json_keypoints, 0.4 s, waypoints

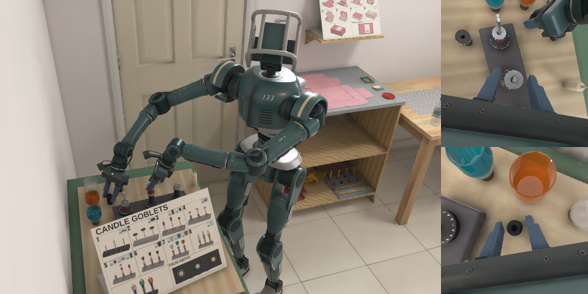R 656 -324 895, 49 6 -87, 14 -99 1, 38. L 566 -156 1008, 31 -40 -86, -78 -62 1, 45. Base. Camera 1420 933 2115, -63 -54 -56, -67 75 3
{"right": {"points": [597.7, -331.5, 999.4, 652.2, -295.6, 894.7, 660.1, -352.6, 895.0]}, "left": {"points": [528.7, -107.9, 1111.4, 540.4, -176.2, 1008.2, 591.3, -136.0, 1007.8]}, "base": [0.0, 0.0, 0.000]}

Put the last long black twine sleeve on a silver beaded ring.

{"right": {"points": [597.5, -331.6, 999.2, 653.8, -309.1, 894.6, 658.0, -339.4, 894.8]}, "base": [0.0, 0.1, 0.000]}
